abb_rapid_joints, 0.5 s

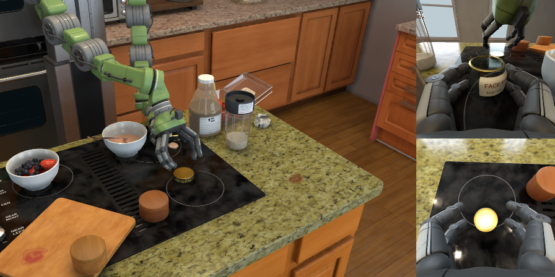R joints -6 40 20 36 155 66 -98, 824 -141 63, 65 -2 -76, -4 -100 0, 75, tips 18 -46 147, 18 45 146, -18 45 147, -18 -45 147. L joints -31 1 15 69 90 21 -9, 660 -56 29, 97 -22 -11, -22 -98 0, 60, tips 19 40 146, 18 -36 147, -18 -39 146, -18 41 146. Torso joints 769. Camera 1649 -797 779, -63 57 -52, 66 75 3
T_ROB_R: MoveAbsJ [-6.2,40.3,20.2,36.0,155.4,65.7,-97.7], vmax, fine, tool0;
T_ROB_R: g_MoveTo 74.8;
T_ROB_R: Set_thumb [18.4,-45.5,147.0];
T_ROB_R: Set_index [18.4,45.3,146.5];
T_ROB_R: Set_middle [-18.4,45.3,146.8];
T_ROB_R: Set_ring [-18.4,-45.0,146.8];
T_ROB_L: MoveAbsJ [-30.7,1.3,15.4,68.8,90.2,20.8,-9.0], vmax, fine, tool0;
T_ROB_L: g_MoveTo 60.5;
T_ROB_L: Set_thumb [18.5,40.2,146.2];
T_ROB_L: Set_index [18.4,-36.3,146.5];
T_ROB_L: Set_middle [-18.4,-38.7,146.4];
T_ROB_L: Set_ring [-18.4,41.4,146.4];
Set_torso [769.4];

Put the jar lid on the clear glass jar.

T_ROB_R: MoveAbsJ [-6.1,44.9,14.3,31.9,157.4,58.5,-95.4], vmax, fine, tool0;
T_ROB_R: g_MoveTo 75.6;
T_ROB_R: Set_thumb [18.4,-45.4,147.0];
T_ROB_R: Set_index [18.4,45.8,146.5];
T_ROB_R: Set_middle [-18.4,45.6,146.9];
T_ROB_R: Set_ring [-18.4,-46.0,146.7];
T_ROB_L: MoveAbsJ [-30.7,1.3,15.4,68.8,90.2,20.7,-9.0], vmax, fine, tool0;
T_ROB_L: g_MoveTo 45.5;
T_ROB_L: Set_thumb [18.4,26.7,144.1];
T_ROB_L: Set_index [18.4,-15.6,141.7];
T_ROB_L: Set_middle [-18.4,-17.0,142.5];
T_ROB_L: Set_ring [-18.4,18.4,142.1];
